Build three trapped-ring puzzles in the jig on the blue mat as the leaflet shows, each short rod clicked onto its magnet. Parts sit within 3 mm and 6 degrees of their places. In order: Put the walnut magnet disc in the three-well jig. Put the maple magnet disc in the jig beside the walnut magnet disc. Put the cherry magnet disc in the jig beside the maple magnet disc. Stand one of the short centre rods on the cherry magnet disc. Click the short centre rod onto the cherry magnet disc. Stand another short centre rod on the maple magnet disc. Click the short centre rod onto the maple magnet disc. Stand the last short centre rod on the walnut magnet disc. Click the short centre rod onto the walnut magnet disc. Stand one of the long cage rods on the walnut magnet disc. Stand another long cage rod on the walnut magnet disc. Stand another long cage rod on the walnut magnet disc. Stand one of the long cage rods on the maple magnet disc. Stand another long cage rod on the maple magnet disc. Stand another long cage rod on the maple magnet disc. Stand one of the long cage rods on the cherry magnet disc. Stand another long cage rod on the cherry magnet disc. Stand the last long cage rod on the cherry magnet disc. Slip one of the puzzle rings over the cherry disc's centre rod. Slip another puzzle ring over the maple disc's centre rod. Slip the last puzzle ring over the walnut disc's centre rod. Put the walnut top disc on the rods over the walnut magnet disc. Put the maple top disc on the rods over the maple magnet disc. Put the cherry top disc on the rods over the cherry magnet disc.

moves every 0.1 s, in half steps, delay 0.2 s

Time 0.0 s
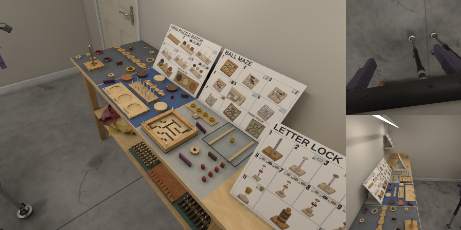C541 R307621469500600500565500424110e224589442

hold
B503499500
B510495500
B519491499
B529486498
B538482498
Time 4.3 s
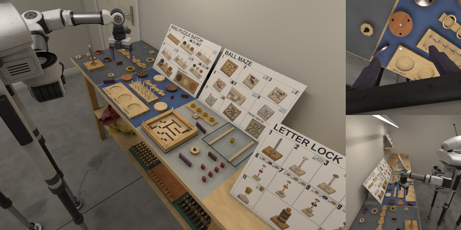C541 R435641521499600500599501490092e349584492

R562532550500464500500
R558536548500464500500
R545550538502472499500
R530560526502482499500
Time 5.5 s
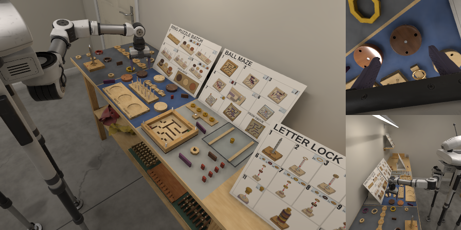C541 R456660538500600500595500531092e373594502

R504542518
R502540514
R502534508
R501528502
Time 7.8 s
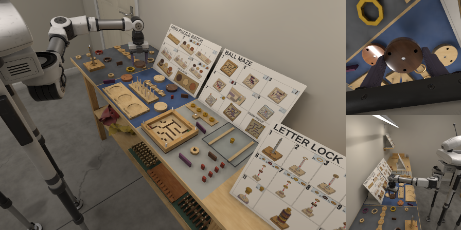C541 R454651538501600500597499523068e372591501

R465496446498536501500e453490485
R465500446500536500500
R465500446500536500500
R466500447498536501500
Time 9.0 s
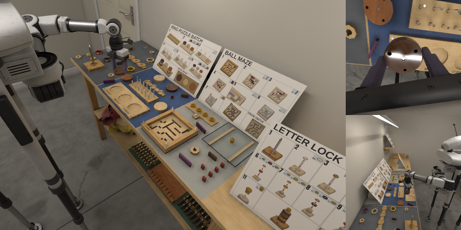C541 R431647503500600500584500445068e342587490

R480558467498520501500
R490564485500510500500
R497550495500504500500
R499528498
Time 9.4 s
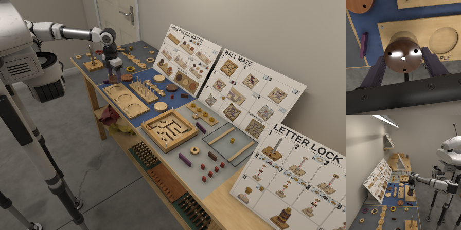C541 R426657495500600500572500431068e335593487

R500510500
hold
R500500500
hold
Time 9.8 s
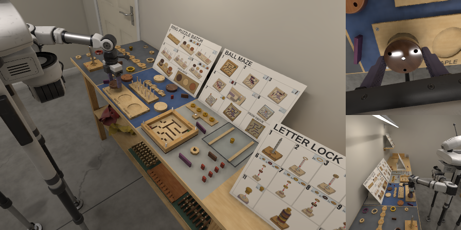C541 R426662495500600500571500430068e335596488

R500502500
R500514500
R500524500499502503500
R500524500
R500520500
R500516500
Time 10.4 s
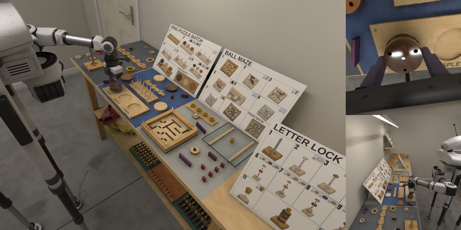C541 R426665494499600499571500429068e336597489

R500512500
R500512500
R500512500
hold
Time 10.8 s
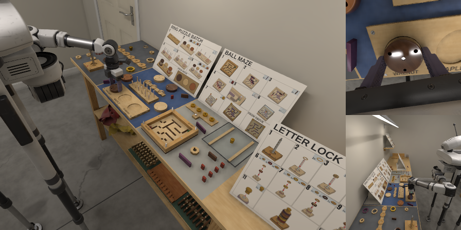C541 R426669495499600500571501429068e336599489

hold
R500502500500500500512
hold
hold
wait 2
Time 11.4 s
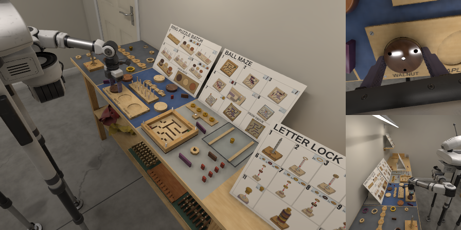C541 R426670494499600500571500429068e336600490

hold
R500496500
R500478500
R501456502
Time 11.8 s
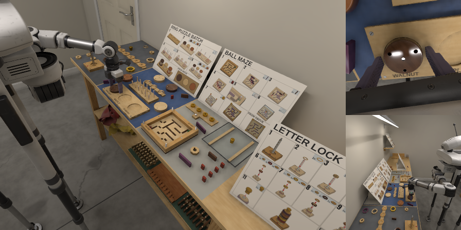C541 R426670494499600499571500429080e336600490

R510430506
R523414516500502500512
R550426530500504500500
R574448544500506500500
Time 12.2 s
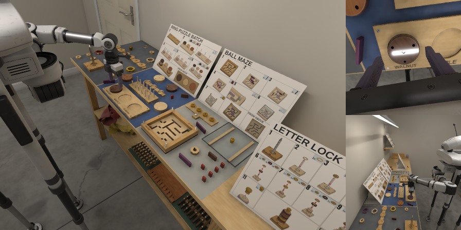C541 R427659495499600500571500429080e337595489

R590474554500506500500
R596492558500506500500
R596502558502506499500
R596502558502506499500
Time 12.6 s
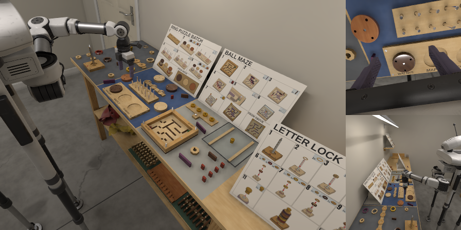C541 R443649505499600500568500426092e351590495

R596502558501508497500
R597504560501508497500
R597508560502506499500
R590516554502506499500
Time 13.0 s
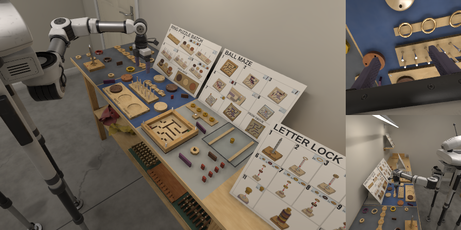C541 R464649517500600499564500423092e372592501

R568540541
R542560527504502498500
R518556514502502499500
R504538505
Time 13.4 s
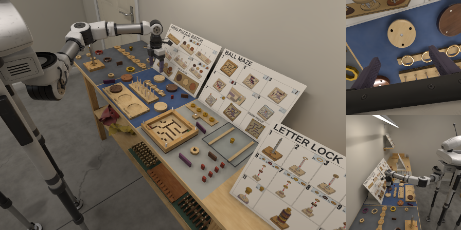C541 R481654527500600500561500421092e393597503

R500518500
R500506500
hold
hold
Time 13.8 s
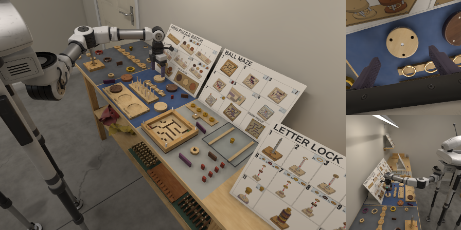C541 R483661528500600500560500420092e395601503

R507522506502500499494
R513546509
R511552508
R504544505
R501524502
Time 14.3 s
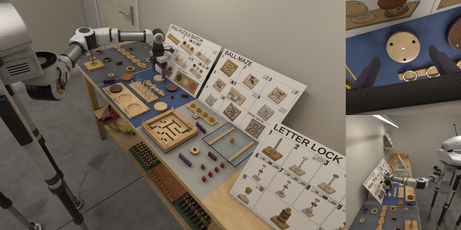C541 R484668529500600501560501420091e397605504

hold
hold
R499500498500500500472
hold
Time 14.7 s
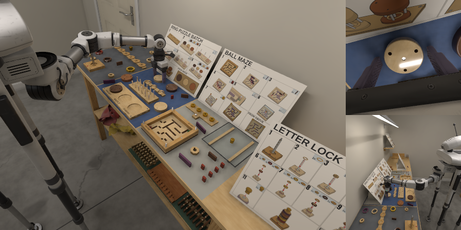C541 R485672530500600501560501420086e397607504

hold
hold
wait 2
R501476502
R500450500
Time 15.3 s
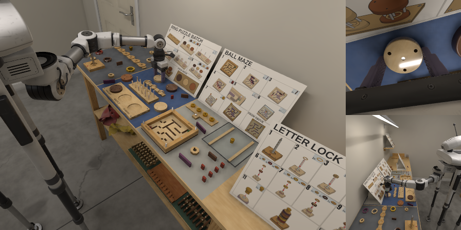C541 R485672529500600501560501420068e397607504

R494422492
R485408483500498500500
R469414462
R455430442498496501500
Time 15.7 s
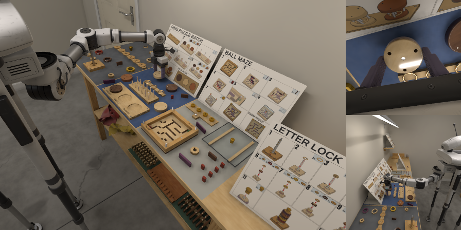C541 R484662529500600501560501420068e396602503

R442458426498494501500e430460493
R435480416498494501500
R432494413498494501500
R431500411498494501500
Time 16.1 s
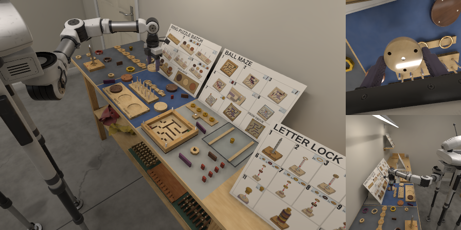C541 R475648518500600501563501422068e385592502

R431502411498494501500
R431500411498494501500
R432502413498492501500
R435510414498492501500
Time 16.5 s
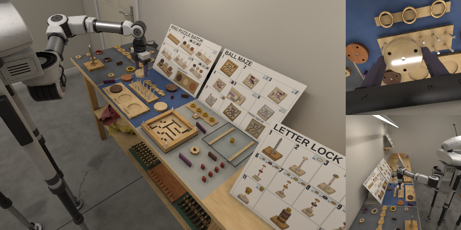C541 R460647499500600501566501425068e369588500

R440534420498494501500
R448556434500496500500
R466570456
R484570476498498501500
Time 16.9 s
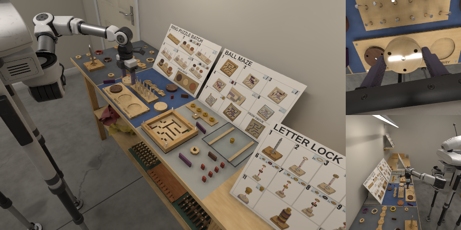C541 R446650481500600501570501428068e356587496

R496552491
R499530498
R500512500
hold
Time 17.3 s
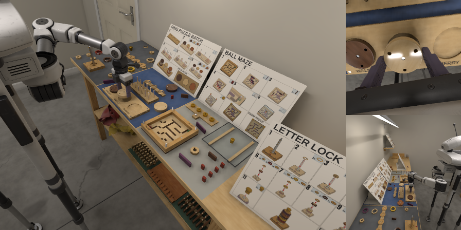C541 R441664475500600500571501430068e354592497

hold
hold
R500504500
R500508500
R499512498
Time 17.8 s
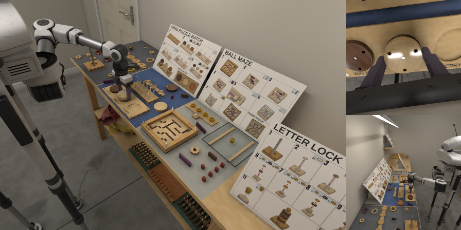C541 R441665475500600500571500430068e354593497

R499512498
R499512498
R500510500
R500510500
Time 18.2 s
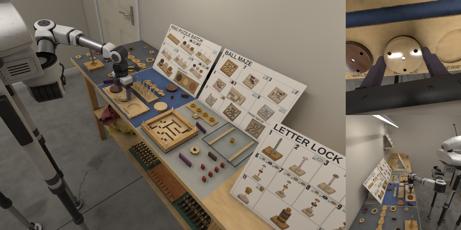C541 R441668475500600501571501430068e354594497

R500510500
R500508500
hold
hold
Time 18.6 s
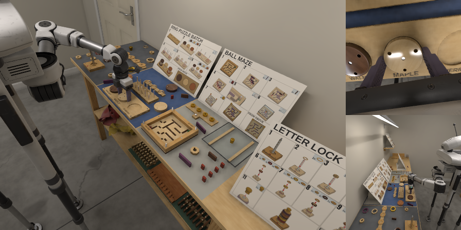C541 R441670475500600501571501430068e355595498

R500500500
hold
hold
hold
R500500500500500500512
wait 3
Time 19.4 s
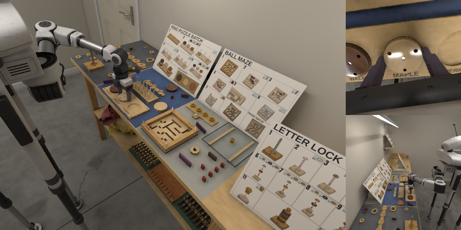C541 R441670475500600500571500430068e354595498

R500494500
R500474500
R500448504
R498424514
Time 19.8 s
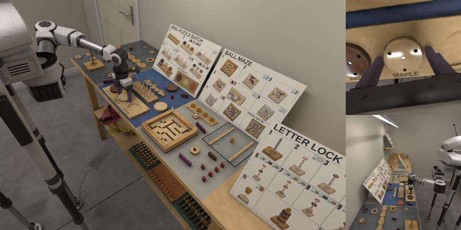C541 R441669475500600500571500430080e354595498

R492416535500498500512
R488432563500496500500
R485456589500494500500
R483480603500494500500
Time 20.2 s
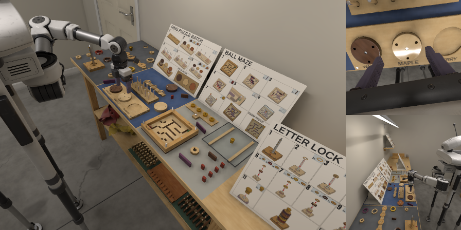C541 R440655478500600501571500430080e351589495

R483494608500494500500
R482500611500494500500
R482502611500492500500
R483508608502492499500
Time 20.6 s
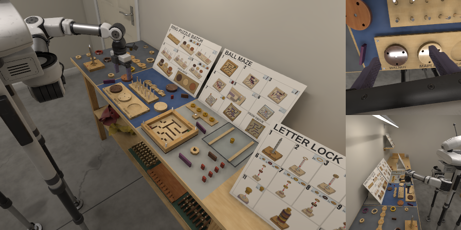C541 R437649499500600500574500433092e346590493

R485522594502494499500
R488546568
R494560538501498502500
R499550516
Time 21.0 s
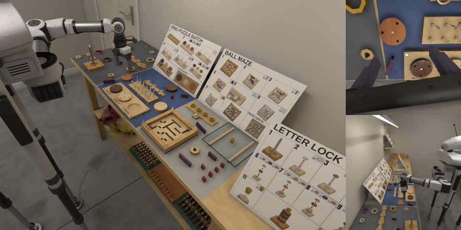C541 R434651522501600500578499437092e347594494

R502530504
R499512498502500499500
R499504498
hold
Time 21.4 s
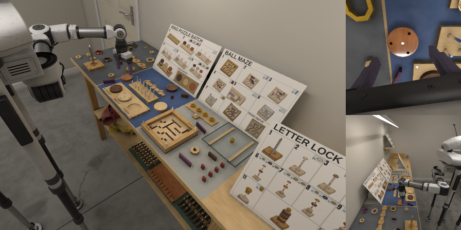C541 R433661527500600500578500438092e348599496

hold
R506524508500500500488
R511546515
R510554511
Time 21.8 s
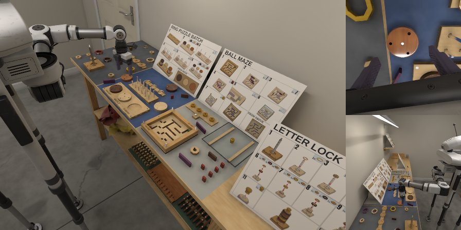C541 R433661527500600501578500438092e347599495

R504544505
R503524501
hold
hold
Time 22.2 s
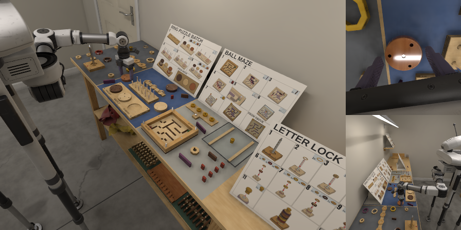C541 R435671529500600500578500438080e349604497

R500500500500498500478
hold
R500500500500500500500
hold
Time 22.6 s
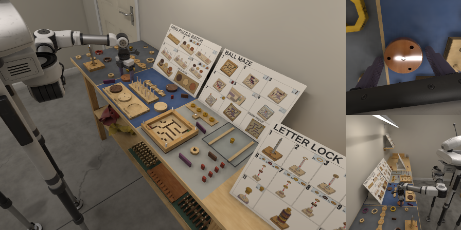C541 R435672529500600501579500438080e350605497

hold
hold
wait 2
R500476500
R499450498
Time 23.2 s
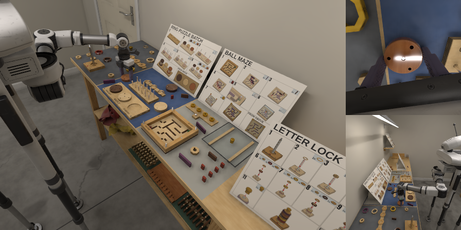C541 R435672529500600501578500438068e350605497

R501426493500502500500
R507412481500504500500
R513416458500508500500
R520430435500512500500
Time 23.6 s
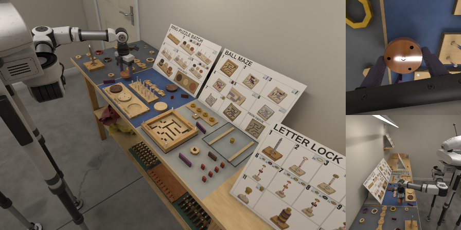C541 R435663528500600501578500438068e349600497

R527456416500516500500
R530478404498518501500
R532494400498520501500
R532498400498520501500
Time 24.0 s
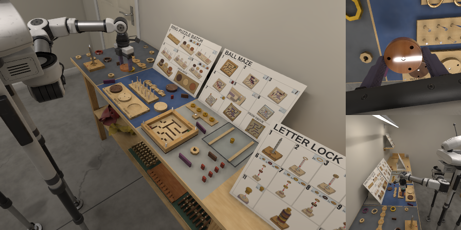C541 R439648515501600501573501431068e350592495

R531500399500520500500e528486507
R531500399500520500500e533484509
R531500399498520501500e541488512
R532502400498520501500e551492513
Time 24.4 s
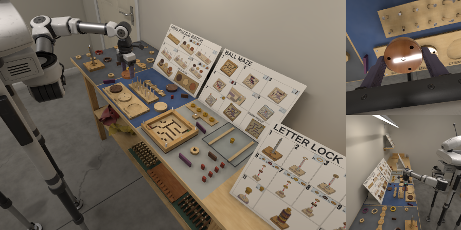C541 R445647494500600501562501421068e354589496

R532504400500520500500e557490513
R530510401499518498500e562490510
R527532412497516499500
R523556427498514501500
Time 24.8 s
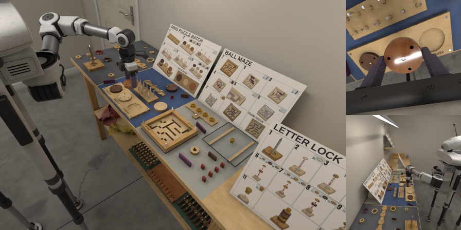C541 R452647472500600501549501413068e365586498

R515570453500510500500
R507568477
R501548493
R502526499
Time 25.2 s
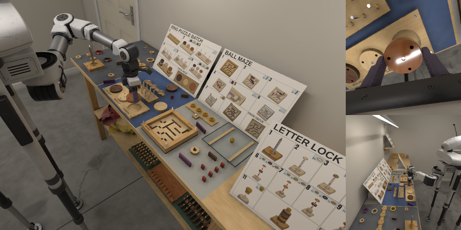C541 R457658456500600501540501408068e379588501

R501512502
hold
hold
hold
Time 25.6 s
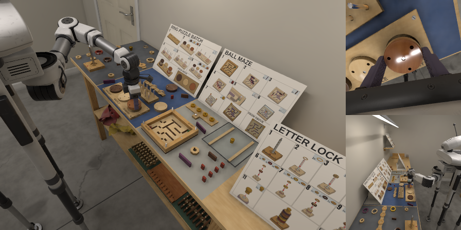C541 R457665455500600501540501408068e380592502

R500502500
R500506500
R500510500
R500512500499500498500
R500510500
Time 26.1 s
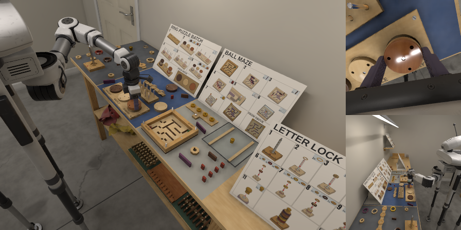C541 R457666455500600501540501408068e380592502

R498510501
R500510500
R500510500
R500508500
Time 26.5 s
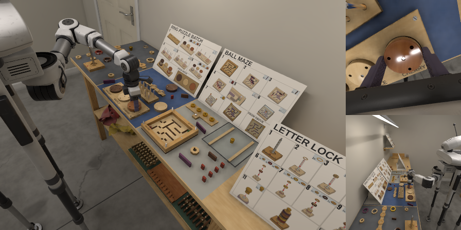C541 R457668455501600500540500408068e380593502

hold
hold
R500502500500500500512
hold
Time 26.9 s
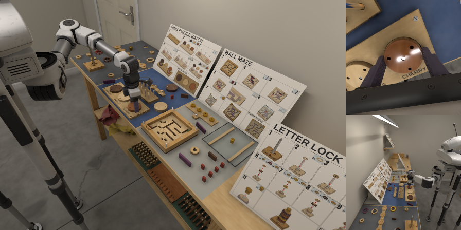C541 R457670455501600500540500408068e380594503

hold
hold
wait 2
R499496498
R500478500
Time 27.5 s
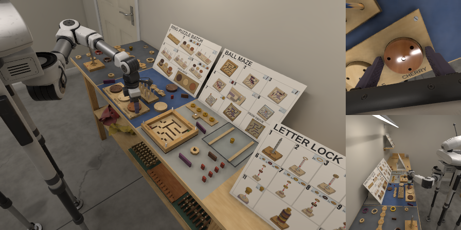C541 R457670455501600500540500408080e381594503

R501456502
R501430511500498500500
R499418527500496500460
R501434557500490500460
